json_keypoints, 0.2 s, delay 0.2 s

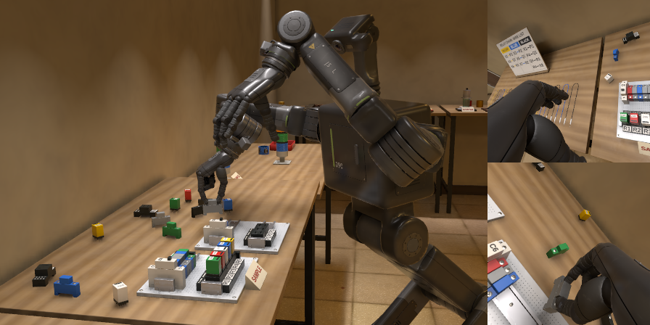R 408 -208 97, 0 0 -100, 96 -27 0, 10, tips 15 29 124, 15 62 126, 7 45 63, -10 42 56, -22 42 51. L 486 231 338, 0 0 -100, -100 0 0, 96, tips 15 12 123, 21 -106 124, 4 -106 125, -13 -107 122, -28 -104 102. Base. Camera 901 1178 502, -39 -90 -20, -92 40 -3
{"right": {"points": [407.5, -208.9, 217.3, 393.5, -204.5, 97.2, 422.4, -212.5, 97.3], "thumb": [15.0, 28.7, 124.4], "index": [15.2, 62.3, 125.7], "middle": [6.5, 45.0, 63.0], "ring": [-9.7, 41.9, 56.1], "little": [-21.8, 41.8, 50.8]}, "left": {"points": [486.3, 231.6, 458.0, 428.2, 231.4, 338.0, 544.2, 231.5, 337.9], "thumb": [15.1, 12.0, 123.1], "index": [21.1, -105.7, 124.2], "middle": [4.0, -106.2, 125.3], "ring": [-12.5, -106.9, 121.5], "little": [-28.1, -104.4, 102.2]}, "base": [0.0, 0.0, 0.000]}

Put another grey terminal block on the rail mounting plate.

{"right": {"points": [392.6, -153.4, 202.4, 384.5, -147.9, 82.3, 400.7, -159.6, 82.4], "thumb": [16.2, 42.9, 120.5], "index": [17.4, 48.7, 121.1], "middle": [6.5, 45.1, 62.9], "ring": [-10.1, 41.4, 56.5], "little": [-21.4, 41.6, 50.9]}, "left": {"points": [486.6, 233.6, 457.4, 428.5, 233.3, 337.4, 544.5, 233.4, 337.4]}, "base": [-0.1, 0.3, 0.000]}
